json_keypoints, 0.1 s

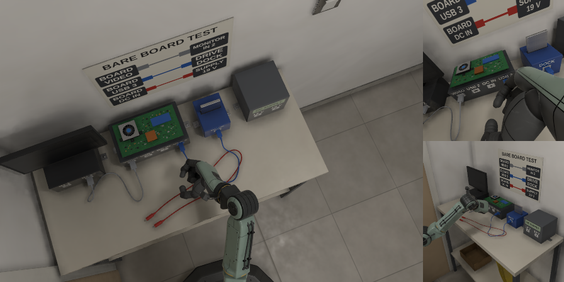R 578 17 129, 6 78 -63, 93 -27 -24, 13, tips 22 33 129, 24 78 131, 8 53 90, -13 49 79. Camera 354 -27 1418, 25 -7 -97, -28 -96 0
{"arm": {"points": [570.3, -76.0, 204.6, 562.2, 21.6, 133.2, 593.4, 12.4, 125.1], "thumb": [22.1, 32.8, 129.0], "index": [23.6, 78.2, 130.7], "middle": [8.2, 52.6, 89.6], "ring": [-13.4, 48.8, 79.4]}}

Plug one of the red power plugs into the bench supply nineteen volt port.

{"arm": {"points": [563.5, -31.6, 191.7, 546.7, 54.8, 108.5, 577.8, 51.4, 104.7], "thumb": [22.1, 33.8, 129.0], "index": [23.6, 77.2, 130.7], "middle": [7.2, 52.6, 89.6], "ring": [-13.4, 48.8, 79.5]}}
